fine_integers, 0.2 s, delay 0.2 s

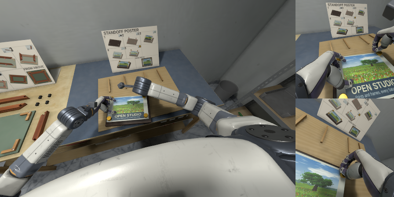R 501 -85 67, 1 0 -100, 94 -33 0, 0, tips 22 44 122, 24 58 126, 6 60 126, -10 40 65, -21 39 59. L 455 106 64, 0 -60 -80, -100 4 -2, 39, tips 18 -8 124, 21 -88 126, 5 -36 72, -9 -34 63, -20 -35 59. Base. Head -15 56. Camera 119 -17 585, 54 -15 -83, -26 -97 0
50138,-8550,6705,25635,18147,116,23,2230,4365,12205,2355,5804,12561,642,5973,12578,-1028,4043,6542,-2113,3866,5910,45465,10595,6377,18176,-18988,6267,3879,1792,-797,12371,2124,-8770,12568,535,-3582,7202,-898,-3438,6303,-2026,-3507,5866,0,0,0,-2619,9788

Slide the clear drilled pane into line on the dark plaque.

49860,-8693,6487,25616,18182,19,1488,648,2729,12563,2351,5790,12554,669,5800,12573,-1040,4055,6590,-2076,3870,5913,45413,10520,6322,18193,-19042,6287,3787,1724,-893,12372,2163,-8784,12574,535,-3558,7236,-905,-3387,6381,-1969,-3523,5861,1,-14,-1,-2626,9786
